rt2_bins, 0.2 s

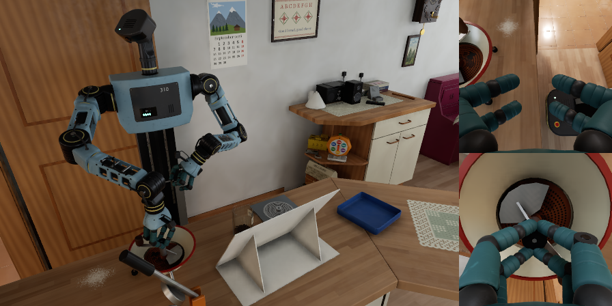R 555 -124 1052, 0 0 -100, 43 -90 0, 0, tips 20 -5 127, 19 8 128, -19 3 126, -19 -9 128. L 338 -20 1111, -1 -74 -67, -100 1 0, 32, tips 19 24 109, 19 -24 109, -19 -24 109, -19 24 109. Base. Camera 1368 -198 1765, -83 34 -45, 40 92 -4

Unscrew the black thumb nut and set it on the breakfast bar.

0 128 128 128 128 128 212 255 128 128 128 128 128 128 128 128 129 128 128 128 128 128 128 128 128 128 180 128 128 128 128 128 128 128 128 128 128 128 128 128 128 128
